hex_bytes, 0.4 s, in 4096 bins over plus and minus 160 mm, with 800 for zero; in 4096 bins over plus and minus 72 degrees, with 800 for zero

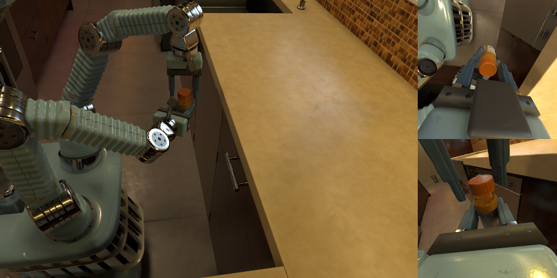R -35 594 779, 32 14 94, 95 0 -32, 42. L -37 538 776, 0 100 0, 100 0 10, 56. Camera 1441, 5 68 73, 100 -7 0

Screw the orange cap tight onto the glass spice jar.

8007FF800800800800A6C7F97FE7FA7FF7FE7C4FFC
